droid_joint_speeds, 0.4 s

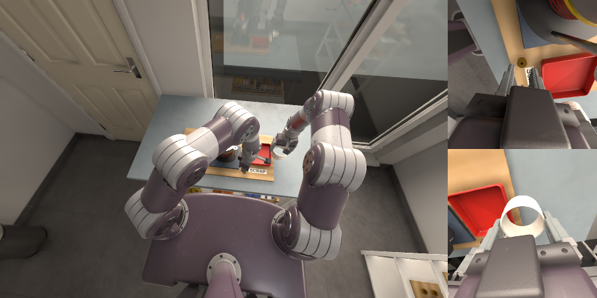R joints 7 48 28 80 0 24 -7, 483 -242 103, 0 0 -100, -1 -100 0, 84. L joints -39 45 37 79 -1 19 109, 368 -64 79, 0 0 -100, 93 -36 0, 33. Torso joints 846. Base. Head 7 60. Camera 10 5 885, 49 6 -87, 12 -99 0

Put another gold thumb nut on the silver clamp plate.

[0.00, 0.00, 0.00, 0.00, 0.00, 0.00, 0.00, 0.21, -0.01, 0.07, 0.00, -0.05, -0.01, -0.02, 0.06, 0.64, 0.000, 0.000, 0.000, 0.000, 0.00, 0.00]
